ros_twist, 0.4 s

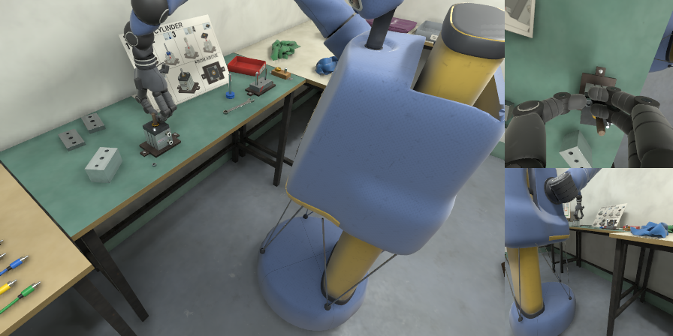R 631 214 892, 1 0 -100, -100 3 -1, 4, tips 0 -15 159, 15 8 159, -15 13 161. Base. Camera -19 752 1420, 33 -64 -69, -87 -49 4

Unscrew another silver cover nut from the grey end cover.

twist: {linear: {x: 0.009, y: 0.002, z: 0.000}, angular: {x: 0.00, y: 0.00, z: 1.38}}
gripper: {position: 0.000}
thumb: {thumb_x: 0.000, thumb_y: 0.009, thumb_z: -0.007}
index: {index_x: 0.000, index_y: -0.009, index_z: -0.004}
middle: {middle_x: 0.000, middle_y: -0.012, middle_z: -0.007}
cmd_vel: {linear: {x: 0.000, y: 0.000}, angular: {z: 0.000}}
